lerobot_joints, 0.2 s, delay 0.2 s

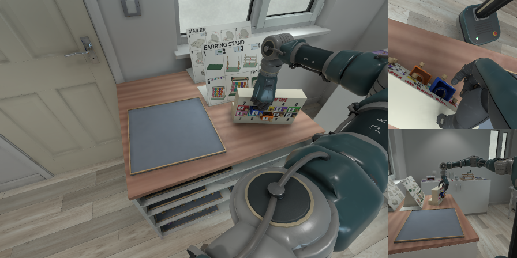R joints 67 110 -77 85 -80 86 28, 254 -671 978, 33 -43 -84, -51 67 -55, 38, tips 15 11 125, 15 83 126, 6 44 74, -10 41 66, -21 38 59. Torso joints 701. Base. Head -50 48. Camera 102 -67 1421, 43 -51 -74, -77 -64 0
{"j1.pos": 67.5, "j2.pos": 109.7, "j3.pos": -77.2, "j4.pos": 84.8, "j5.pos": -80.0, "j6.pos": 85.5, "j7.pos": 27.7, "grip.pos": 39, "thumb_x.pos": 15.2, "thumb_y.pos": 10.5, "thumb_z.pos": 124.6, "index_x.pos": 15.5, "index_y.pos": 83.1, "index_z.pos": 125.5, "middle_x.pos": 6.1, "middle_y.pos": 43.6, "middle_z.pos": 74.3, "ring_x.pos": -9.8, "ring_y.pos": 40.6, "ring_z.pos": 65.9, "little_x.pos": -21.3, "little_y.pos": 38.5, "little_z.pos": 59.4, "t1.pos": 700.9, "forward.pos": 0.0, "left.pos": 0.0, "turn_left.pos": 0.0, "pan.pos": -50.0, "tilt.pos": 47.7}

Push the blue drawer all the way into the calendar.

{"j1.pos": 67.4, "j2.pos": 110.3, "j3.pos": -78.1, "j4.pos": 86.1, "j5.pos": -80.2, "j6.pos": 83.5, "j7.pos": 28.2, "grip.pos": 41, "thumb_x.pos": 15.1, "thumb_y.pos": 9.2, "thumb_z.pos": 124.5, "index_x.pos": 15.5, "index_y.pos": 84.0, "index_z.pos": 125.5, "middle_x.pos": 6.1, "middle_y.pos": 43.6, "middle_z.pos": 73.8, "ring_x.pos": -9.8, "ring_y.pos": 40.9, "ring_z.pos": 66.1, "little_x.pos": -21.0, "little_y.pos": 38.3, "little_z.pos": 59.3, "t1.pos": 700.9, "forward.pos": 0.1, "left.pos": -0.1, "turn_left.pos": 0.0, "pan.pos": -49.9, "tilt.pos": 47.7}
